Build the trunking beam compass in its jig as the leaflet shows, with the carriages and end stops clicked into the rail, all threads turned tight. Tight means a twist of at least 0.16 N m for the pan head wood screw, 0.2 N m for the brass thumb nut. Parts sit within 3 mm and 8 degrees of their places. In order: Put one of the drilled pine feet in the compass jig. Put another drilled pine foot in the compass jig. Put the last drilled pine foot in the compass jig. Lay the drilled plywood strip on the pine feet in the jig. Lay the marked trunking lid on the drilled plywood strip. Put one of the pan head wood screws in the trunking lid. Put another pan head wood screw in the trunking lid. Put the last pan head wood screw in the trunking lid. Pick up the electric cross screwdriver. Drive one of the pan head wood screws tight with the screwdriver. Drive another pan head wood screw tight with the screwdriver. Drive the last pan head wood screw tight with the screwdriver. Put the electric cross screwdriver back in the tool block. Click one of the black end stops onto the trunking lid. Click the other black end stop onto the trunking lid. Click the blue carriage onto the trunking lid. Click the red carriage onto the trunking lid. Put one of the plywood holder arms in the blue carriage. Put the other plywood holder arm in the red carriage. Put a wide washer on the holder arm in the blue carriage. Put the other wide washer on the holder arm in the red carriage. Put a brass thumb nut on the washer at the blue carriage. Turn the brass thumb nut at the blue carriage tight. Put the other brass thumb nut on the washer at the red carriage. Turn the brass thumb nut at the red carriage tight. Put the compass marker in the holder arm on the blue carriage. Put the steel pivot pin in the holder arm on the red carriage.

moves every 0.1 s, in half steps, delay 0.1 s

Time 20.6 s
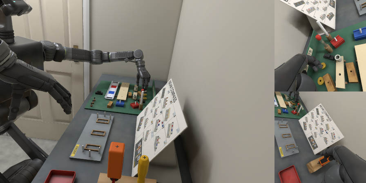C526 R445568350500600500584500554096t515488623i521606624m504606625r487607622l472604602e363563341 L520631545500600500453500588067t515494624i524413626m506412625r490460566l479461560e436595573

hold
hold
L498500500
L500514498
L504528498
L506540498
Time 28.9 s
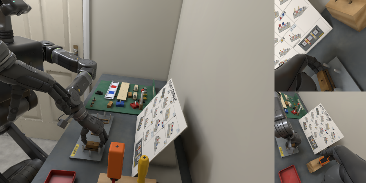C526 R445568350500600500584500554096t515488623i521606624m504606625r487607622l472604602e363562341 L467640405496599512400496505048t515485624i524422625m506422625r490458556l478458551e443586481

L500504504500500500500
hold
L502502500
L504502498
L504502500496500498500
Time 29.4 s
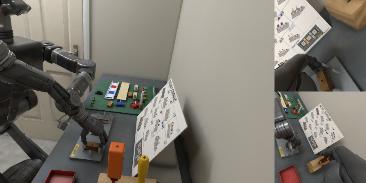C526 R445568350500600500584500554096t515488623i521606624m504606625r487607622l472604602e363562341 L468641404496599513400495505048t515486625i524423625m506423625r490458556l478458551e442587480

L502500504492500496500
L500502508486500494500t501474495i499510498m500509498r500499500
L498504510482500494500
L498508510484500496500
L498508510490500498500
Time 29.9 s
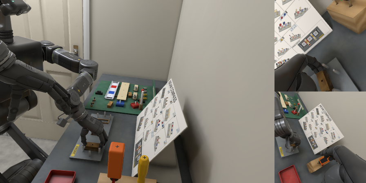C526 R445568350500600500584500554096t515488623i521606624m504606625r487607622l472604602e363562341 L467641404500600502400500506048t515487625i523423625m506423624r490457556l478458551e445589485

L498508508496498498500
hold
hold
hold
L500494506
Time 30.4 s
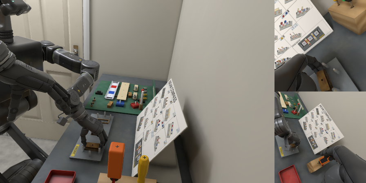C526 R445568350500600500584500554096t515488623i521606624m504606625r487607622l472604602e363562341 L467642405501600500400501506048t515486624i524423625m507423625r490457556l478458551e445589486

L500488504
L500490504
hold
hold
L500496502
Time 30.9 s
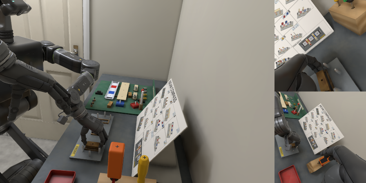C526 R445568350500600500584500554096t515488623i521606624m504606625r487607622l472604602e363562341 L467641405501600500400501505048t515486624i523423625m506422625r490457556l478458551e445589486

hold
hold
hold
L500496504492500502500
L500492506482498508500
L498494506480498510500e512506530
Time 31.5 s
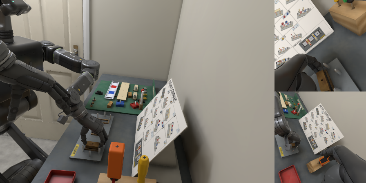C526 R445568350500600500584500554096t515488623i521606624m504606625r487607622l472604602e363562341 L467641405500600499400500505048t515486624i523423625m506422625r490457556l478458551e446589487

L498500504488498506500
L498504502
L496506500
L498502500
L502500498
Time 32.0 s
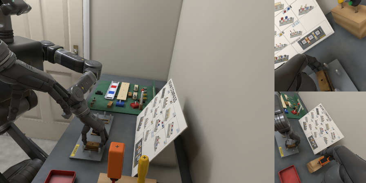C526 R445568350500600500584500554096t515488623i521606624m504606625r487607622l472604602e363562341 L467641405496599490400496504048t515486624i523422625m506422625r490457556l478458551e447590491

L504498498498500500500
L502498500494500500500
L500500504490500496500
L500502506484500494500
L498504508484500494500
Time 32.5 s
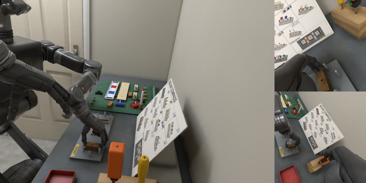C526 R445568350500600500584500554096t515488623i521606624m504606625r487607622l472604602e363562341 L467642404497599486400498504048t514486624i523423625m506422625r490457556l478458551e448592493

L498506508486500496500
L498508508490500496500
hold
L498506504
hold
